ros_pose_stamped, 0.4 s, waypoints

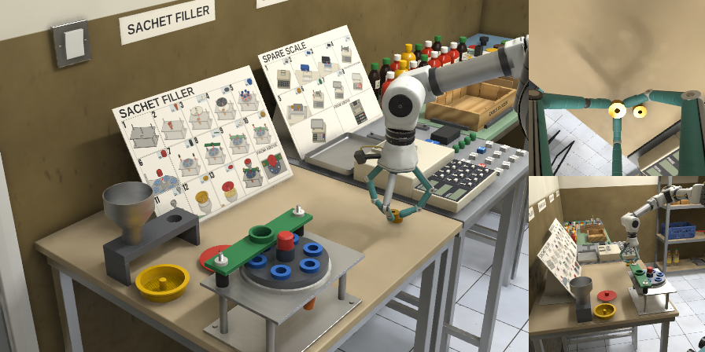R 217 -593 19, 0 -1 -100, -23 -97 0, 22, tips 0 -16 167, 15 9 167, -16 10 167. Base. Camera 262 724 776, 16 -88 -44, -98 -17 -1
pose: {position: {x: 0.2171, y: -0.5930, z: 0.0186}, orientation: {x: 0.993, y: -0.115, z: 0.003, w: 0.003}}
gripper: {position: 0.0223}
thumb: {thumb_x: 0.0000, thumb_y: -0.0165, thumb_z: 0.1665}
index: {index_x: 0.0153, index_y: 0.0087, index_z: 0.1672}
middle: {middle_x: -0.0158, middle_y: 0.0097, middle_z: 0.1668}
base: {forward: 0.0000, left: 0.0000, turn_left: 0.000}

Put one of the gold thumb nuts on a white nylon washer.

pose: {position: {x: 0.2600, y: -0.5327, z: 0.0829}, orientation: {x: 0.998, y: 0.059, z: 0.000, w: 0.004}}
gripper: {position: 0.0074}
thumb: {thumb_x: 0.0000, thumb_y: -0.0095, thumb_z: 0.1636}
index: {index_x: 0.0063, index_y: 0.0037, index_z: 0.1622}
middle: {middle_x: -0.0078, middle_y: 0.0047, middle_z: 0.1628}
